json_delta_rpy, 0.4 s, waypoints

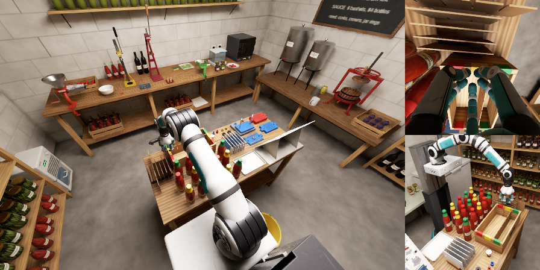R 728 46 176, 2 0 -100, 64 -77 1, 21, tips 0 -19 147, 17 -6 147, 11 15 147, -11 15 147, -17 -6 147. Base. Camera 15 149 1010, 61 -33 -72, -47 -88 0

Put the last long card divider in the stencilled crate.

{"arm": {"position": {"x": -26.7, "y": 95.9, "z": -10.3}, "rotation": {"roll": 0.3, "pitch": 0.8, "yaw": -26.2}, "thumb": {"thumb_x": 0.0, "thumb_y": 0.1, "thumb_z": 0.0}, "index": {"index_x": 0.8, "index_y": -0.3, "index_z": 0.2}, "middle": {"middle_x": 0.4, "middle_y": -0.1, "middle_z": 0.4}, "ring": {"ring_x": -0.1, "ring_y": 0.4, "ring_z": 0.2}, "little": {"little_x": -0.4, "little_y": -0.1, "little_z": 0.2}}}
